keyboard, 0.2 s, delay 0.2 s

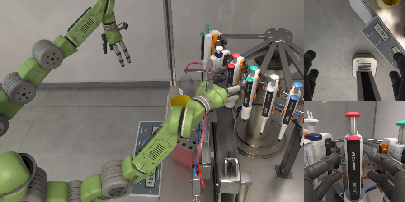R 192 600 696, 69 5 72, 72 -2 -69, 46, tips 18 -31 147, 18 31 146, -18 31 146, -18 -31 146. L -250 761 1108, 0 100 0, 63 0 -78, 126, tips 18 74 147, 18 -74 147, -18 -74 147, -18 74 147. Camera 1211, -8 69 72, 99 11 0

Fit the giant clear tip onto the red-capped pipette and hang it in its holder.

R> a1
